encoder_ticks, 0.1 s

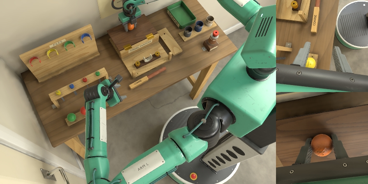R joints 88 17 -102 68 -87 78 -110, 704 -75 92, 0 -1 -100, -33 -95 1, 41. L joints 75 74 -82 119 111 -65 105, 462 267 162, -5 -57 -82, -93 33 -17, 50. Torso joints 656. Base. Camera 101 572 1261, 25 -30 -92, -76 -65 0
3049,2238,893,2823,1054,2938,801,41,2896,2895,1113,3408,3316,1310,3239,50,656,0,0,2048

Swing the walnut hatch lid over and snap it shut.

3062,2246,890,2854,1042,2937,831,35,2896,2896,1113,3409,3316,1311,3239,50,656,0,0,2048
